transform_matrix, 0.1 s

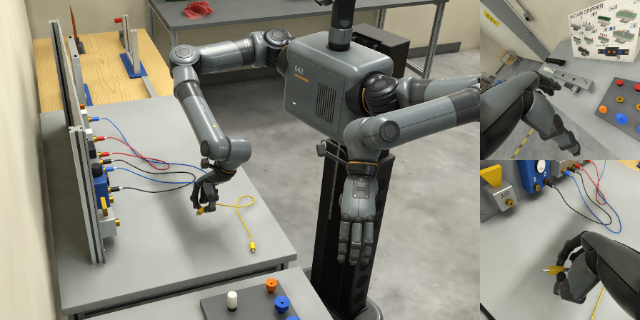R 491 -41 95, 36 30 -89, -4 -94 -33, 1, tips 15 32 107, 25 55 109, 6 45 64, -14 43 57. L 441 435 303, 0 0 -100, -71 -71 0, 96, tips 17 13 122, 29 -106 123, 6 -107 125, -18 -107 121. Base. Camera 1175 1002 1075, -52 -66 -54, -80 61 2
right matrix: 0.934 -0.044 0.355 0.491 -0.157 -0.942 0.297 -0.041 0.322 -0.333 -0.886 0.095; gripper: 0.001; thumb: 0.015 0.032 0.107; index: 0.025 0.055 0.109; middle: 0.006 0.045 0.064; ring: -0.014 0.043 0.057
left matrix: 0.707 -0.707 -0.003 0.441 -0.707 -0.707 -0.001 0.435 -0.001 0.003 -1.000 0.303; gripper: 0.096; thumb: 0.017 0.013 0.122; index: 0.029 -0.106 0.123; middle: 0.006 -0.107 0.125; ring: -0.018 -0.107 0.121
base: 0.000 0.000 0.000

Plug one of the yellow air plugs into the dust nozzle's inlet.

right matrix: 0.888 -0.249 0.386 0.533 -0.376 -0.876 0.301 -0.088 0.263 -0.412 -0.872 0.091; gripper: 0.000; thumb: 0.019 0.047 0.100; index: 0.024 0.042 0.100; ring: -0.013 0.043 0.057
left matrix: 0.707 -0.707 -0.004 0.441 -0.707 -0.707 0.000 0.435 -0.003 0.003 -1.000 0.303
